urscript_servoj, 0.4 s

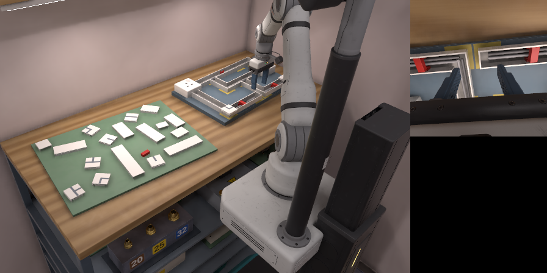R joints 39 36 96 0 49 -41, 502 -354 965, 0 0 -100, -5 100 0, 60. Torso joints 532. Base. Camera -367 762 1744, 58 -54 -61, -66 -75 4
servoj([0.6738, 0.6243, 1.6702, -0.0073, 0.8486, -0.7240])
rq_move(115)
set_torso([0.532])
set_base([0.000, 0.000, 0.0000])

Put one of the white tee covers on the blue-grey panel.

servoj([0.4757, 0.4847, 1.9255, -0.0019, 0.7387, -0.5287])
set_base([0.000, 0.000, -0.0001])
